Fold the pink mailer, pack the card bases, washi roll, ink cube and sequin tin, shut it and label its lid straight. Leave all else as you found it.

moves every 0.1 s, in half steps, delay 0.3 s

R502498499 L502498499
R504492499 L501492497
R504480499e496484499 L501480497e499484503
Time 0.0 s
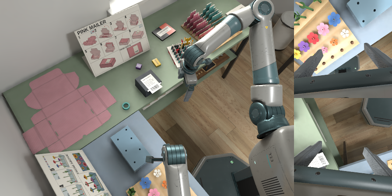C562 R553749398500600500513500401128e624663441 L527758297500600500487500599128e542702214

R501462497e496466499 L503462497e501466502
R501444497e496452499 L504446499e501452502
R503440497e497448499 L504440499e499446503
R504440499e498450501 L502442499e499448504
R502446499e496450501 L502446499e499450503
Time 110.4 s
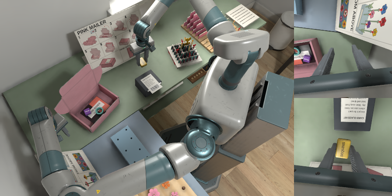C562 R497768452501600501413501451039e554674509 L406758332500600500439500421055e450686259

R390494408499502503500e391506412
R390498408e395512404
R390500408
R390502408
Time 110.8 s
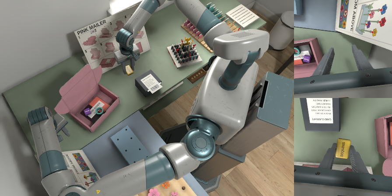C562 R478766436501600500413501451039e532673495 L406758332500600500439500421055e450686259

R391506410
R391510412501502504500
R397518416
R418544432
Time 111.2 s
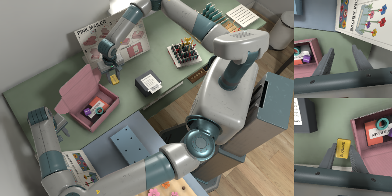C562 R458767420501600500412501452039e515675478 L406758332500600500439500421055e450686259

R442572453
R471594479e474566452
R490598495499500503500e485564471
R499584504
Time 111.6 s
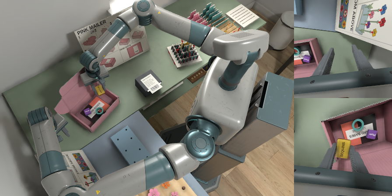C562 R440770404501600500412501453039e502681459 L406758332500600500439500421055e450686259

R501562504
R503534503
R503514501
hold
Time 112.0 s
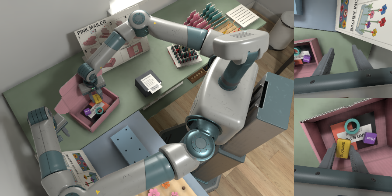C562 R436786401501600500412501453039e498691453 L406758332500600500439500421055e450686259

hold
hold
hold
hold
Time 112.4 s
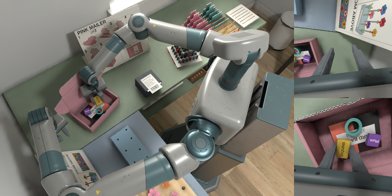C562 R436791401500600500412500453039e498694452 L406758332500600500439500421055e450686259

R503496503
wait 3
R504498501500500500511 L512470517500516500490
R504494501 L522440537500534500475
R504466501 L530408559500554500500e485458542
R503432503 L534392575500566500487e482450556
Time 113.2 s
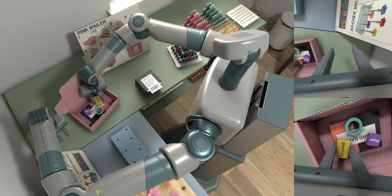C562 R436791402500600500412500453041e498694452 L406758332500600500439500421055e450686259

R503400503 L533388590500576500500e478448574
R506386504496504501495 L528392600500580500492e477450589
R516378514485518505500 L519402612500584500500
R527376528472538510494 L512410621500586500492
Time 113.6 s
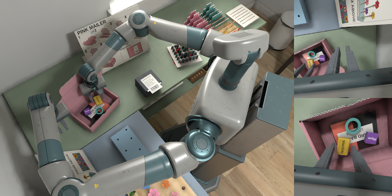C562 R436784402500600500412500453050e499691453 L411743342500600500417500445017e448680264

R539376548457556516500 L503424633500588500500
R545378560443570519496 L495438638500588500500
R542384576431578516500e649498676 L485454641501586502500
R534394588424582513500 L480466639501582502500
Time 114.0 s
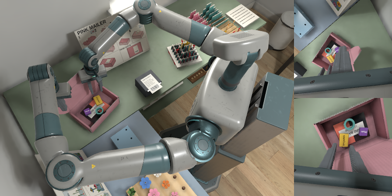C562 R439763404495599490406492466039e504679463 L413726361500600500400500493000e445671281

R520408601417580505500 L477478623501570502500
R508422610413576502500 L478488597501556502500
R500438604421564499500 L485494559501534502500
R497454586438550499500
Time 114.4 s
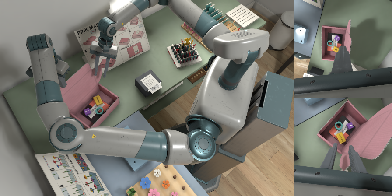C562 R445744418473587460404479518035e528676492 L410718386501600500410501543000e443667306

R498472552461530499500
hold
R499496504494504500500
R500500500
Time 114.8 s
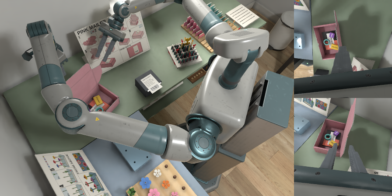C562 R445734435455565439418496557035e552688510 L408717397501600500420501560000e445666321

hold
hold
hold
R500498494
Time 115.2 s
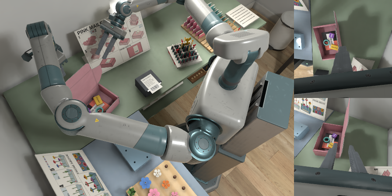C562 R445733437452562437420499560035e556691511 L407717396500600500420500560000e445666321

R501498491 L501498496
L501498496
hold
hold
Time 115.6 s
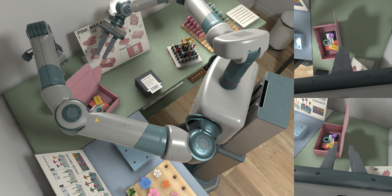C562 R445733437452562437420499560035e556691511 L408717397500600500420500560000e444666321

R501498497
hold
R497504492 L501508497
R485518478499500498500 L501528497
R474534463497500497500 L500552500
R462548448e440522471 L498566501
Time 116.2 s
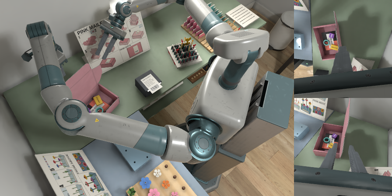C562 R445733436452562437420499560035e556691511 L407717396500600500420500560000e444666321

R457556439497500497500e436524466 L498562501
R456558437499502498500 L502540499
R460552442
R466546448
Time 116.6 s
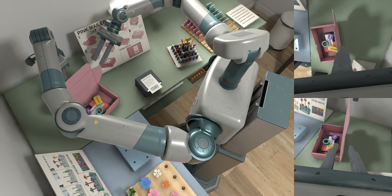C562 R440739430454562436420502560035e550693508 L407726397500600500420500560000e444670320

R475536460
R485520476
R496508489500500500465 L506498494
L518496485
